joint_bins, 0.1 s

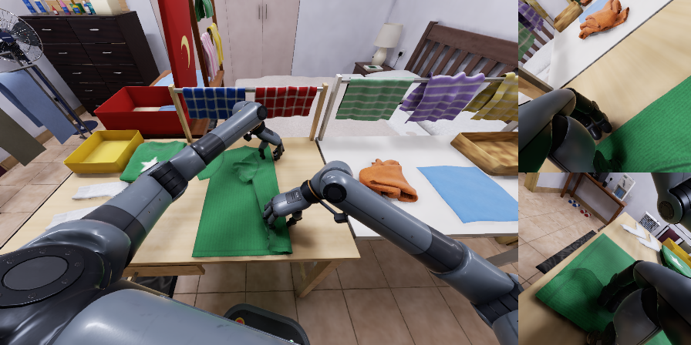R joints 39 44 -49 123 86 -71 -38, 392 22 799, -4 8 -100, -32 94 8, 34, tips 17 21 124, 26 71 125, 6 73 125, -15 71 121. L joints 53 31 -34 68 74 -75 -41, 684 122 798, -1 5 -100, -34 94 5, 36, tips 16 -20 123, 26 -72 125, 6 -73 124, -15 -71 121. Torso joints 550. Base. Head 15 47. Camera 126 21 1304, 66 18 -73, 26 -97 0

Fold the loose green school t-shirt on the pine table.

128 128 128 128 128 128 128 2 129 137 124 128 122 126 128 125 127 128 128 128 128 128 128 128 128 128 128 24 129 120 125 128 133 127 128 131 127 128 128 128 128 128 128 128 128 128
